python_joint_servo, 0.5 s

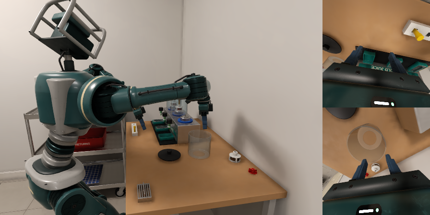R joints 104 48 -110 77 -85 83 -89, 553 -351 165, 5 -11 -99, 90 44 0, 53. L joints 105 22 -119 108 81 -50 51, 454 19 101, 26 -22 -94, 63 78 0, 76. Torso joints 364. Base. Camera -314 -783 504, 74 63 -25, 65 -76 0
right.servo_j([1.810, 0.832, -1.916, 1.336, -1.492, 1.453, -1.545])
right.gripper.move(0.053)
left.servo_j([1.840, 0.378, -2.084, 1.883, 1.406, -0.866, 0.891])
left.gripper.move(0.076)
torso.move(0.364)
base.move(0.000, 0.000, 0.000)

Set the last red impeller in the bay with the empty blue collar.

right.servo_j([1.781, 0.997, -1.977, 1.242, -1.558, 1.322, -1.955])
left.servo_j([1.843, 0.379, -2.083, 1.883, 1.410, -0.868, 0.889])
torso.move(0.362)
